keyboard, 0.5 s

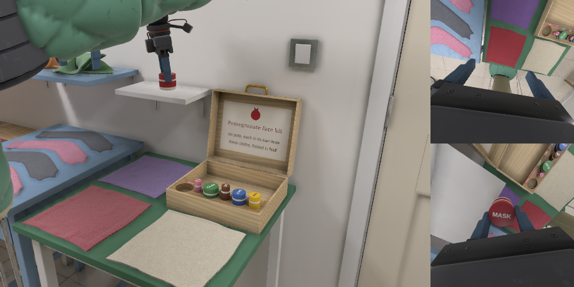R -149 214 1111, 11 99 3, 29 0 -96, 51. L -357 153 965, 0 100 0, 89 0 -46, 110. Base. Camera 1337, 0 37 93, 100 -1 0

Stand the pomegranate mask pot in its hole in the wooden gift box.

R> f10 s36 e17 x7
